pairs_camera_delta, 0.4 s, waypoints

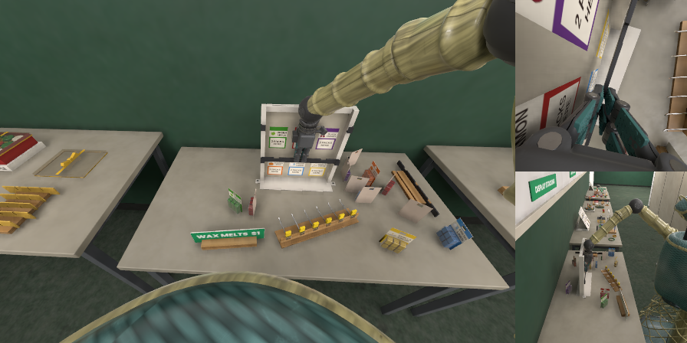R 181 -61 814, 1 64 77, -5 77 -64, 6. Base. Head 33 45. Camera 697, 0 -71 -71

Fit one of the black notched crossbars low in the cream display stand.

position x=+1 y=+0 z=+0 rotation rx=-0.2 ry=-0.4 rz=+0.4 grip=+10 | base forward=+0 left=+0 turn_left=+0.0
